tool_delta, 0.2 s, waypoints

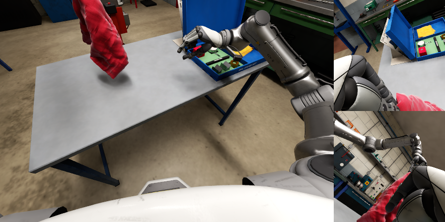R 66 272 482, -80 61 -2, -60 -79 -15, 11, tips 15 31 134, 16 70 135, 7 47 80, -11 43 71. L -274 38 526, 10 99 -7, -59 0 -80, 0, tips 17 -43 135, 18 -57 136, 7 -48 68, -11 -46 60. Base. Head -8 54. Camera 1270, 0 81 59, 100 0 0

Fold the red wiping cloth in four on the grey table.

R500500500500500500499t500500500i500500500m500500500r500500500 L500500500500500500500t505462480i508537479m500500500r500500500 B500500500 E499499
